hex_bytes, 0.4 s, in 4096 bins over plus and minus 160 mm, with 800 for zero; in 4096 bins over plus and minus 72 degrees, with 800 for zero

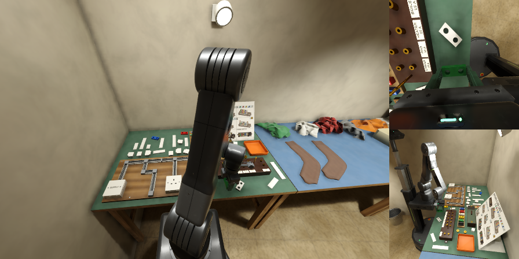R 174 644 377, 0 100 0, 13 0 -99, 57. Base. Camera 704, 0 61 79, 100 0 0

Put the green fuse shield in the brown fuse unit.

869532534804803815888800800800
